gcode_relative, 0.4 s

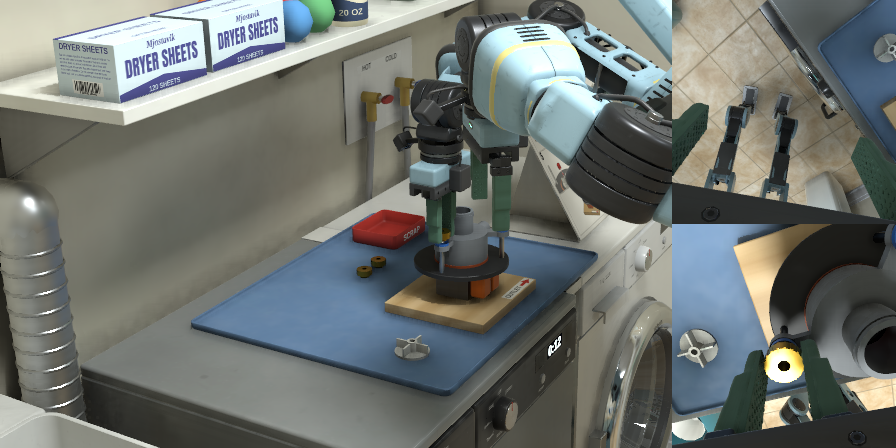R 438 -329 154, 0 0 -100, -67 -74 0, 27. L 432 -21 306, 0 0 -100, 0 -100 0, 110. Base. Camera 735 1301 794, -7 -93 -35, -99 10 -5

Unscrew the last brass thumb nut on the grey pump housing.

T1 G91 G1 X-0.6 Y-0.6 Z0.2 A0.3 B-0.1 C26.9 S41.7
